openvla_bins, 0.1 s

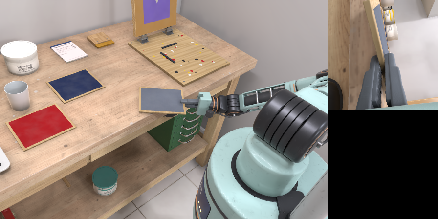R 51 -28 1154, -99 -5 -12, 12 -73 -67, 5. Camera 755, 12 -73 -67

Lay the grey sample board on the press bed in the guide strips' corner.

132 120 126 127 132 131 0
